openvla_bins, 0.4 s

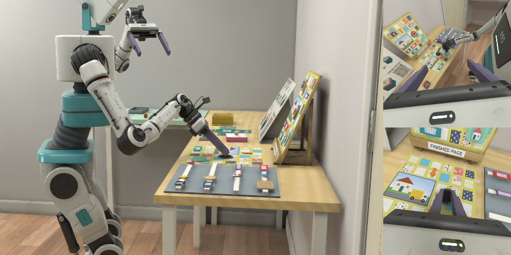R 130 92 1785, 69 72 13, 0 18 -98, 24. L -162 -324 1983, 39 76 -52, -87 11 -49, 128. Base. Camera 1236, 0 -98 -18

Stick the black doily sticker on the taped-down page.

125 137 130 128 128 127 48 128 128 128 128 128 128 255 128 128 128
